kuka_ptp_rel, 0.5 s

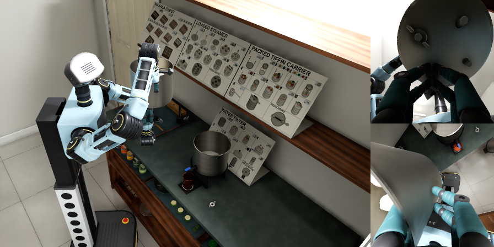R joints 129 19 -72 76 -50 108 -13, 365 -8 611, 1 30 -95, 0 -95 -30, 0, tips 19 -7 129, 19 6 131, -19 8 130, -19 -5 130. L joints 57 29 -95 111 55 99 163, 326 49 479, 0 1 100, -35 94 -1, 0, tips 18 6 130, 19 -8 131, -19 -8 130, -19 7 130. Torso joints 813. Base. Camera 398 -1142 1317, 9 78 -62, 100 -7 5

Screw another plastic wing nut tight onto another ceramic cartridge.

R: PTP_REL {A1 0.02, A2 -0.03, A3 0.00, A4 -0.09, A5 0.00, A6 0.04, A7 -0.04}
L: PTP_REL {A1 -5.17, A2 0.00, A3 5.17, A4 -0.42, A5 -3.18, A6 -3.13, A7 -29.97}
